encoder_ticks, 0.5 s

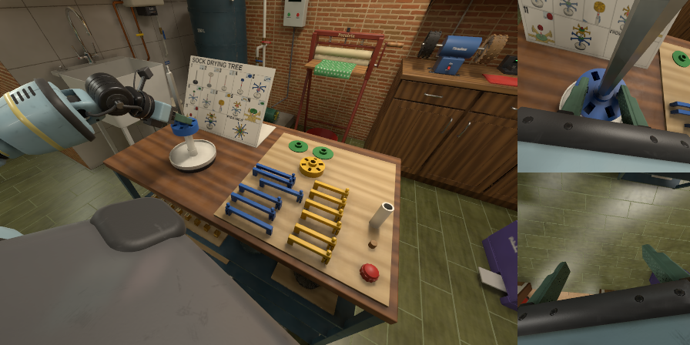R joints 155 80 -95 119 -69 112 -77, 366 -404 1082, 1 1 -100, 86 51 1, 110. L joints 137 107 -101 113 -108 49 20, 468 601 991, 77 12 -63, 16 -99 1, 45. Torso joints 380. Base. Head 39 44. Camera 188 52 1287, 56 46 -69, 63 -78 0
3808,2957,967,3400,1263,3327,1167,110,3603,3270,898,3334,824,2600,2280,45,380,0,0,2048,2492,2544

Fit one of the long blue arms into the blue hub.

3812,2954,970,3395,1266,3331,1167,110,3576,3313,1021,3454,883,2792,2143,29,377,0,0,2048,2492,2543
